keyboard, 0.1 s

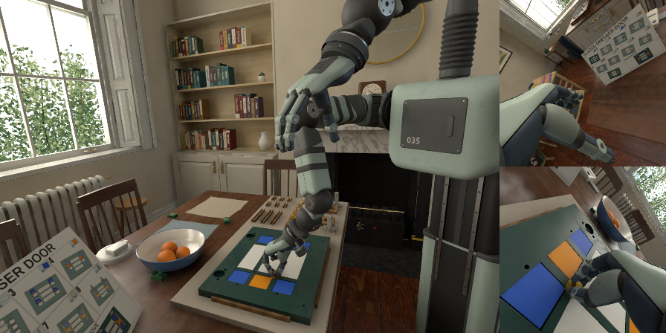R 50 482 685, 1 100 -1, -92 1 40, 6, tips 12 30 104, 20 46 104, 5 50 104, -8 36 46. L 86 55 392, 0 100 0, 90 0 44, 81, tips 13 10 103, 18 -89 104, 3 -89 105, -11 -90 102. Base. Camera 539, -1 23 97, 100 6 0

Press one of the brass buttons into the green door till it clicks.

R> f3 x6 thumb 0 1 -1
